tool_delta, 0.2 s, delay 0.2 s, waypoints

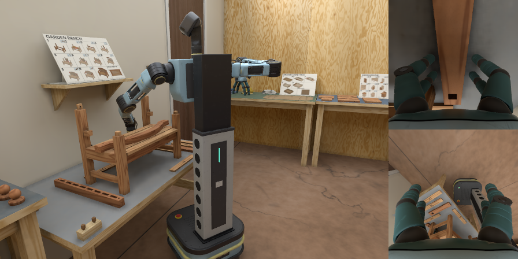R 338 237 1816, 0 100 0, 50 0 -87, 112, tips 19 -66 131, 19 66 131, -19 66 131, -19 -66 131. L -457 625 1662, 0 100 0, -88 0 47, 65, tips 19 41 131, 19 -41 131, -19 -41 131, -19 41 131. Base. Camera 648, -1 27 96, 100 3 0

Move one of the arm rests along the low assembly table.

R500500500500499501500t500500500i500500500m500500500r500500500 L500500506500500500499i500500500m500500500r500500500 B501500500
